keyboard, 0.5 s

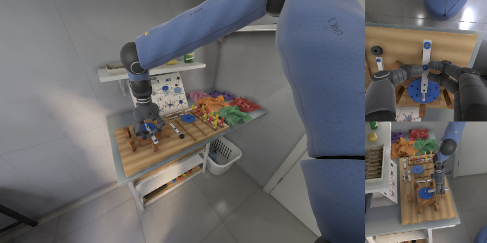R -157 405 461, 0 100 0, -85 0 -53, 9, tips 0 -17 159, 15 14 160, -15 14 160. Base. Head -10 35. Camera 515, 0 58 82, 100 0 0

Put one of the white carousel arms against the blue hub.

> f9 x9
